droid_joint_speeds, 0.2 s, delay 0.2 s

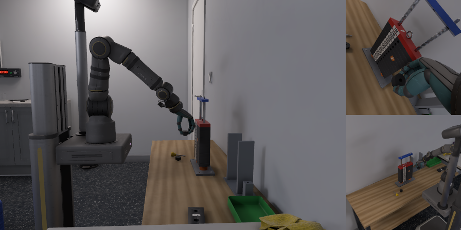R joints -92 -15 -97 131 16 15 -46, 443 4 211, 0 1 -100, 93 37 1, 25, tips 12 20 104, 20 58 105, 5 57 105. Torso joints 527. Base. Camera 346 -1184 438, 3 99 -13, 100 -3 0

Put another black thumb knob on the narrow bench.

[-0.49, -0.80, -0.77, 0.00, -0.37, -0.67, -0.22, 0.87, 0.000, 0.000, 0.000, 0.000, 0.000, 0.000, 0.000, 0.000, 0.000, 0.000, 0.000, 0.000, 0.00]
